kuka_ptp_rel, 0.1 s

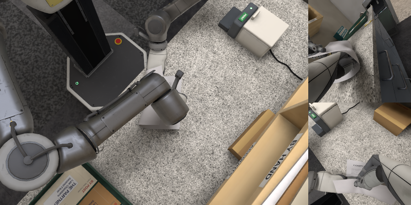R joints 78 44 -94 111 94 -53 66, 482 -30 112, -74 11 -66, 65 35 -67, 0, tips 17 41 136, 18 56 136, 7 47 74, -11 45 66. L joints 64 37 -124 118 -19 -53 90, 413 19 -18, 22 2 -98, -50 86 -9, 39, tips 31 -105 100, 28 -156 104, 5 -165 110, -19 -156 106. Torso joints 849. Camera 623 -233 953, -15 17 -97, 75 66 -1

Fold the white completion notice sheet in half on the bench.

R: PTP_REL {A1 -0.11, A2 -2.44, A3 0.29, A4 -4.36, A5 3.21, A6 -2.86, A7 -2.21}
R: GRIP(0.5)
L: GRIP(46.7)
L: SET_thumb({thumb_x 0.2, thumb_y 0.1, thumb_z -1.0})
